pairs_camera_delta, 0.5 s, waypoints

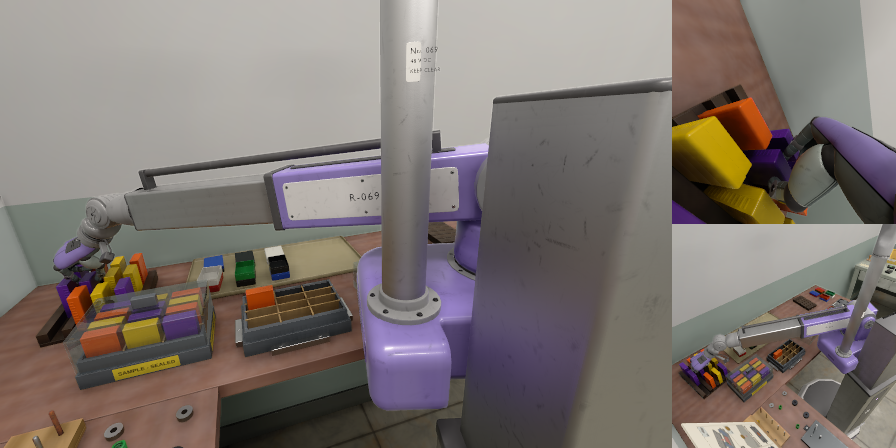R -613 135 780, -14 67 72, -93 16 -33, 9, tips 15 27 122, 15 66 123, 7 37 86, -8 31 78, -18 32 70. Base. Camera 441, -5 -94 -33

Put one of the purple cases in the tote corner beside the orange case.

position x=+0 y=+3 z=+1 grip=-7 thumb thumb_x=+1 thumb_y=+8 thumb_z=-2 index index_x=+1 index_y=-3 index_z=-1 middle middle_x=+0 middle_y=-1 middle_z=-2 ring ring_x=+0 ring_y=-1 ring_z=-3 little little_x=+1 little_y=+0 little_z=-1 | base forward=+0 left=+0 turn_left=+0.0
